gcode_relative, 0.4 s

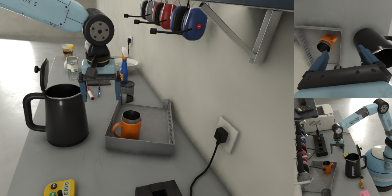R 321 -633 213, 12 -7 -99, 11 99 -5, 94. Camera -256 -581 518, 83 -31 -46, -30 -95 10

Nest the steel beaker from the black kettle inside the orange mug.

G91 G1 X-1.5 Y5.9 Z2.9
